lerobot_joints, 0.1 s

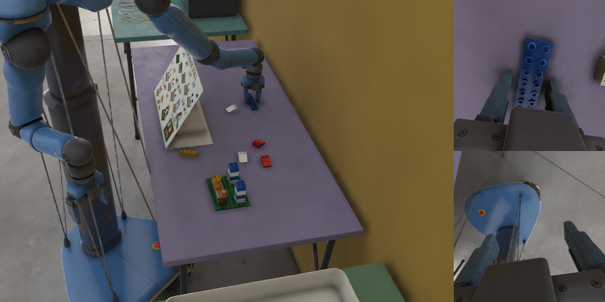R joints 6 -32 143 0 -111 -6, 229 -230 928, 0 0 -100, 0 -100 0, 94. L joints 85 35 38 0 -74 -122, 128 744 774, 1 -1 -100, -61 -80 0, 49. Torso joints 736. Base. Camera 1092 -748 1969, -45 62 -65, 79 62 4
{"right_j1.pos": 5.7, "right_j2.pos": -31.8, "right_j3.pos": 142.7, "right_j4.pos": 0.0, "right_j5.pos": -110.9, "right_j6.pos": -5.7, "right_grip.pos": 100, "left_j1.pos": 85.0, "left_j2.pos": 34.9, "left_j3.pos": 38.3, "left_j4.pos": 0.3, "left_j5.pos": -73.5, "left_j6.pos": -122.4, "left_grip.pos": 53, "t1.pos": 736.4, "forward.pos": 0.0, "left.pos": 0.0, "turn_left.pos": 0.0}

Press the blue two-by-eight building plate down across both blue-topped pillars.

{"right_j1.pos": 5.6, "right_j2.pos": -31.8, "right_j3.pos": 142.7, "right_j4.pos": 0.0, "right_j5.pos": -111.0, "right_j6.pos": -5.6, "right_grip.pos": 100, "left_j1.pos": 85.0, "left_j2.pos": 34.9, "left_j3.pos": 38.3, "left_j4.pos": 0.3, "left_j5.pos": -73.5, "left_j6.pos": -122.4, "left_grip.pos": 10, "t1.pos": 736.4, "forward.pos": 0.1, "left.pos": 0.1, "turn_left.pos": 0.0}
